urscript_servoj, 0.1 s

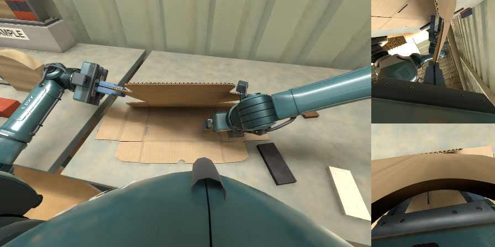R joints 107 31 -122 129 -128 62 -82, 423 -81 868, 52 12 -85, 23 -97 0, 110. L joints 27 49 -15 89 -38 93 -111, 409 222 993, -21 -98 -2, 78 -18 59, 2. Torso joints 334. Base. Head 6 51. Camera 103 9 1257, 63 7 -78, 11 -99 0
servoj([1.8738, 0.5442, -2.1337, 2.2449, -2.2427, 1.0865, -1.4371]) # right
rq_move(1) # right
servoj([0.4722, 0.8486, -0.2637, 1.5565, -0.6699, 1.6194, -1.9453]) # left
rq_move(250) # left
set_torso([0.334])
set_base([0.000, 0.000, 0.0000])
set_head([0.1066, 0.8913])

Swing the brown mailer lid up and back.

servoj([1.8550, 0.5367, -2.1449, 2.2302, -2.2458, 1.0787, -1.4363]) # right
servoj([0.5260, 0.8252, -0.3115, 1.4826, -0.6253, 1.5724, -1.7964]) # left
rq_move(255) # left
set_head([0.1072, 0.8903])
